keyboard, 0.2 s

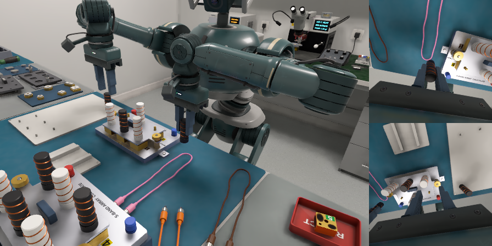R -220 279 698, 0 100 1, -76 0 65, 42. L 9 343 585, 0 100 0, -76 0 65, 22. Base. Camera 430, 1 49 87, 100 -3 0

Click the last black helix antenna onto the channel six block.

R> a13 f7 w36 L> a33 r11 w23 x21
